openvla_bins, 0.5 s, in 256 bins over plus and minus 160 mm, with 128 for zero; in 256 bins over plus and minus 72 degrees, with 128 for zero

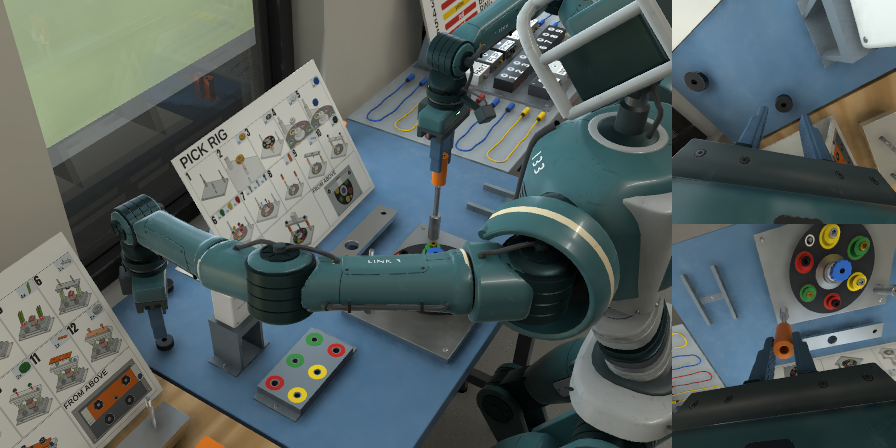R 188 -114 1385, 1 78 63, -55 53 -65, 24. L -289 156 1259, 1 78 63, 20 62 -76, 44. Base. Camera 1780, -1 -78 -63

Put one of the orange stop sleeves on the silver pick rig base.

128 156 150 128 128 128 29 128 128 128 128 128 128 101 128 128 128
